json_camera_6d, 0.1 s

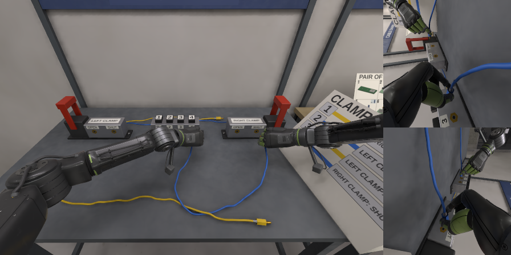R 302 57 697, -6 3 100, -100 7 -6, 2, tips 17 36 124, 16 61 126, 7 45 62, -10 43 56, -22 42 51. L 4 55 713, -4 4 100, -100 4 -5, 4, tips 13 -32 125, 16 -57 127, 7 -45 63, -10 -43 56, -22 -42 51. Base. Head 0 37. Camera 531, 0 -79 -61
{"right": {"position": [0.302, 0.057, 0.697], "rotation": [0.073, 0.997, -0.028, -0.996, 0.071, -0.061], "gripper": 0.002, "thumb": [0.017, 0.036, 0.124], "index": [0.016, 0.061, 0.126], "middle": [0.007, 0.045, 0.062], "ring": [-0.010, 0.043, 0.056], "little": [-0.022, 0.042, 0.051]}, "left": {"position": [0.004, 0.055, 0.713], "rotation": [0.038, 0.999, -0.037, -0.998, 0.036, -0.045], "gripper": 0.004, "thumb": [0.013, -0.032, 0.125], "index": [0.016, -0.057, 0.127], "middle": [0.007, -0.045, 0.063], "ring": [-0.010, -0.043, 0.056], "little": [-0.022, -0.042, 0.051]}, "base": [0.000, 0.000, 0.000], "head": [-0.001, 0.651]}

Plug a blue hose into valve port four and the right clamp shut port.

{"right": {"position": [0.302, 0.064, 0.690], "rotation": [0.074, 0.997, -0.029, -0.995, 0.072, -0.062], "gripper": 0.000, "thumb": [0.018, 0.050, 0.119], "index": [0.018, 0.046, 0.121], "middle": [0.007, 0.045, 0.062], "ring": [-0.010, 0.043, 0.056], "little": [-0.022, 0.042, 0.051]}, "left": {"position": [0.005, 0.062, 0.705], "rotation": [0.038, 0.999, -0.038, -0.998, 0.036, -0.046], "gripper": 0.000, "thumb": [0.016, -0.051, 0.119], "index": [0.019, -0.039, 0.120], "middle": [0.007, -0.044, 0.063], "ring": [-0.010, -0.043, 0.056], "little": [-0.021, -0.041, 0.051]}, "base": [0.008, 0.000, 0.000], "head": [-0.002, 0.651]}
